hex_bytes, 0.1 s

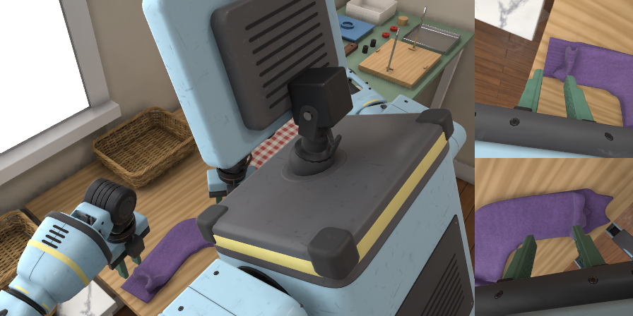R -11 800 684, 1 100 -1, 99 -1 13, 50. L -230 787 516, 0 100 0, 52 0 85, 30. Base. Camera 1687, 0 68 74, 100 0 0

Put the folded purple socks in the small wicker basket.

80F79D7F67FD7FF7EB8627FE7BE7C3800800800BB3800800800
